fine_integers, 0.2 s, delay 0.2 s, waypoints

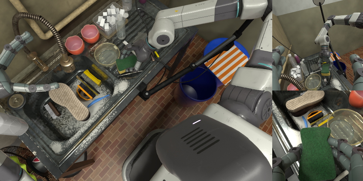R 530 -219 818, 36 47 -80, 84 -53 6, 44, tips 0 -32 146, 12 28 147, -12 29 147. L 598 41 1110, -29 -96 -7, -91 29 -31, 126, tips 0 75 145, 12 -74 147, -12 -74 147. Camera 265 43 1550, 19 -25 -95, -75 -67 3
53014,-21894,81832,-24108,-13601,-8416,4394,0,-3227,14586,1152,2838,14693,-1152,2917,14719,59817,4139,110987,8320,-15824,11889,12610,0,7516,14544,1152,-7410,14652,-1151,-7410,14652

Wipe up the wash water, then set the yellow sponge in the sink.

53573,-12001,81832,-23995,-13673,-8462,2832,0,-2712,14495,1152,2434,14616,-1151,2468,14636,59785,4140,110981,8311,-15826,11907,12610,0,7516,14543,1151,-7411,14652,-1152,-7410,14652
